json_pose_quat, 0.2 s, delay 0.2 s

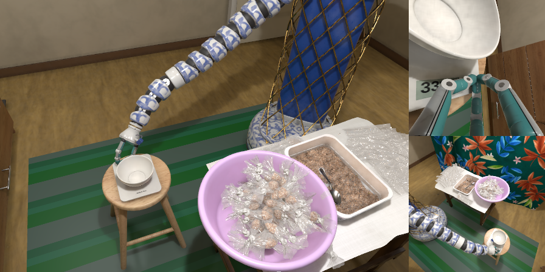R 891 -659 491, 80 -8 -60, 21 -89 40, 0, tips 0 -9 147, 6 3 147, -6 3 147. Camera 1548 -5 1507, -66 -26 -70, -40 92 3
{"arm": {"position": [0.891, -0.659, 0.491], "rotation": [0.139, 0.875, 0.186, 0.425], "gripper": 0.000, "thumb": [0.000, -0.009, 0.147], "index": [0.006, 0.003, 0.147], "middle": [-0.006, 0.003, 0.147]}}

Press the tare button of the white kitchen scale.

{"arm": {"position": [0.890, -0.659, 0.479], "thumb": [0.000, -0.004, 0.145], "index": [0.001, 0.000, 0.144], "middle": [-0.001, -0.001, 0.144]}}
